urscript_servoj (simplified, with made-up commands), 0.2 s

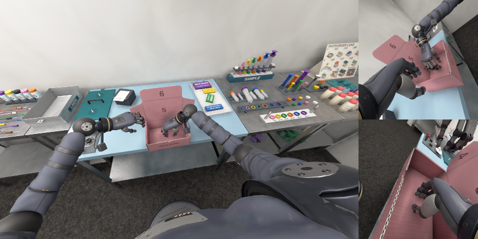R joints 27 25 -31 91 59 -73 -43, 517 -107 877, 1 1 -100, 33 94 1, 26, tips 14 27 123, 21 67 125, 4 69 125, -13 70 122, -28 72 110. L joints 35 32 -37 98 82 -57 -52, 538 53 993, 24 -35 -91, -14 91 -38, 35, tips 15 -22 125, 21 -72 125, 4 -72 125, -12 -72 121, -27 -74 110. Torso joints 784. Base. Head -19 50. Camera 121 -25 1492, 61 -21 -76, -33 -94 0
right: servoj([0.4717, 0.4295, -0.5470, 1.5892, 1.0314, -1.2814, -0.7435])
right: rq_move(187)
right: set_thumb([0.014, 0.027, 0.123])
right: set_index([0.021, 0.067, 0.125])
right: set_middle([0.004, 0.069, 0.125])
right: set_ring([-0.013, 0.070, 0.122])
right: set_little([-0.028, 0.072, 0.110])
left: servoj([0.6048, 0.5601, -0.6505, 1.7096, 1.4353, -0.9926, -0.8994])
left: rq_move(162)
left: set_thumb([0.015, -0.022, 0.125])
left: set_index([0.021, -0.072, 0.125])
left: set_middle([0.004, -0.072, 0.125])
left: set_ring([-0.012, -0.072, 0.121])
left: set_little([-0.027, -0.074, 0.110])
set_torso([0.784])
set_base([0.000, 0.000, 0.0000])
set_head([-0.3353, 0.8657])

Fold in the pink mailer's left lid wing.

right: servoj([0.4651, 0.4272, -0.5505, 1.5680, 1.0288, -1.2712, -0.7575])
right: rq_move(176)
right: set_thumb([0.015, 0.025, 0.124])
right: set_index([0.021, 0.069, 0.125])
left: servoj([0.5774, 0.5625, -0.5840, 1.6519, 1.5440, -0.9895, -0.8116])
left: set_thumb([0.015, -0.021, 0.124])
left: set_index([0.021, -0.071, 0.126])
left: set_middle([0.004, -0.071, 0.124])
set_base([0.000, 0.000, -0.0003])
set_head([-0.3331, 0.8661])
